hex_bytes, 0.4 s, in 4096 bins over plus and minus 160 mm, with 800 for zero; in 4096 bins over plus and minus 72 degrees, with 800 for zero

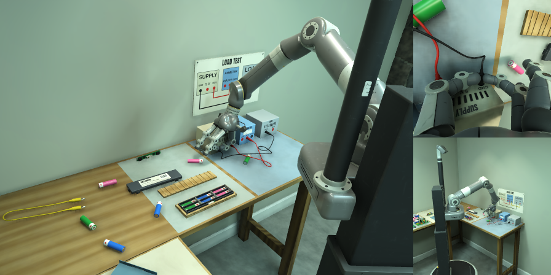R 95 719 1245, -27 94 -20, -76 -34 -56, 3, tips 0 -15 159, 30 94 176, 0 11 161, -30 95 176. Base. Camera 753, 3 47 88, 100 -6 0

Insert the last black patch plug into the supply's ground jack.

82E809804800800800F648006D78C28008137ED8009B193480081A7F9800800800
